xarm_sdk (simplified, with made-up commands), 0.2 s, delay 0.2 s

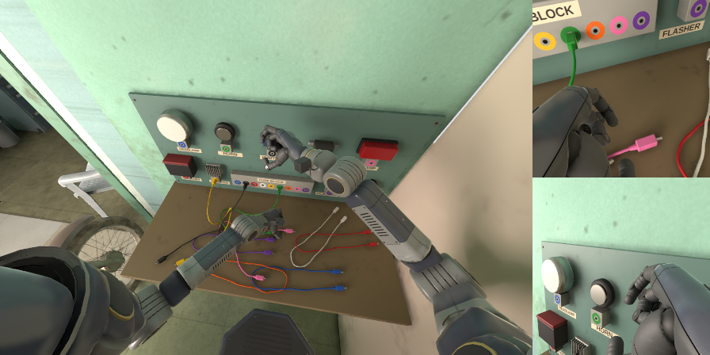R 511 86 392, 15 78 -61, 81 26 53, 25, tips 16 19 106, 16 74 107, 6 44 74, -10 40 66, -22 39 60. L 467 -2 33, -3 -51 -86, -100 -1 4, 25, tips 16 -19 106, 17 -75 107, 7 -43 74, -10 -40 66, -21 -39 60. Base. Camera 110 11 758, 64 9 -76, 15 -99 0
right.set_servo_cartesian([511.2, 85.8, 392.2, 138.8, -36.4, 135.1])
right.set_gripper_position(222)
right.move_thumb(16.3, 19.0, 106.3)
right.move_index(16.4, 74.4, 107.4)
right.move_middle(6.5, 43.7, 74.4)
right.move_ring(-9.8, 39.9, 65.8)
right.move_little(-21.5, 38.7, 59.9)
left.set_servo_cartesian([466.9, -2.1, 33.2, 177.1, -30.5, -87.7])
left.set_gripper_position(220)
left.move_thumb(16.2, -19.0, 106.4)
left.move_index(16.7, -74.7, 107.0)
left.move_middle(6.5, -43.1, 74.4)
left.move_ring(-9.6, -40.0, 65.7)
left.move_little(-21.0, -38.8, 59.7)
base.move(0.0, 0.0, 0.0)

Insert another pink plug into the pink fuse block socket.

right.set_servo_cartesian([511.3, 85.7, 392.2, 138.9, -36.3, 135.1])
right.set_gripper_position(223)
right.move_thumb(16.8, 18.7, 106.2)
right.move_middle(6.1, 43.9, 73.7)
right.move_ring(-9.9, 39.9, 65.8)
right.move_little(-21.3, 38.7, 59.8)
left.set_servo_cartesian([469.0, -16.8, 19.3, 177.1, -30.5, -87.7])
left.set_gripper_position(163)
left.move_thumb(17.2, -23.0, 106.4)
left.move_index(16.7, -69.0, 107.3)
left.move_middle(6.5, -43.1, 74.5)
left.move_ring(-9.7, -40.0, 65.7)
left.move_little(-20.7, -38.8, 59.8)
base.move(0.0, 0.1, 0.0)
